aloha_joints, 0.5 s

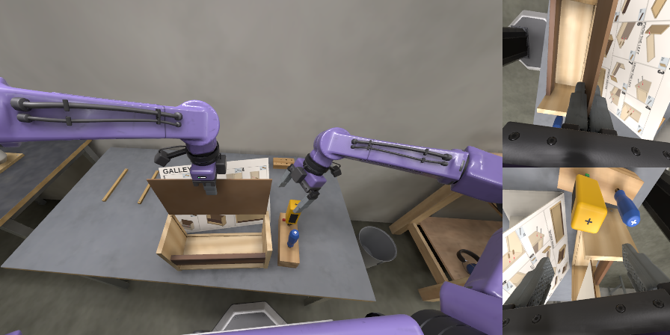R joints 117 57 59 114 -35 -77 -42, 437 -155 276, -12 40 -91, -96 -29 0, 94. L joints 150 18 45 110 -16 -77 -16, 422 80 363, 0 3 -100, 100 -6 0, 7. Torso joints 828. Base. Camera 129 -6 762, 67 -5 -74, -8 -100 0
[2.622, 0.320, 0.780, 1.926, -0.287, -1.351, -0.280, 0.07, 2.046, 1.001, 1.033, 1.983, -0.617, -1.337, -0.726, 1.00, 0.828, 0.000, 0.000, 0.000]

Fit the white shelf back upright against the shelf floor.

[2.611, 0.315, 0.774, 1.933, -0.304, -1.328, -0.282, 0.00, 2.046, 1.002, 1.033, 1.983, -0.618, -1.336, -0.726, 1.00, 0.828, 0.000, 0.000, 0.001]
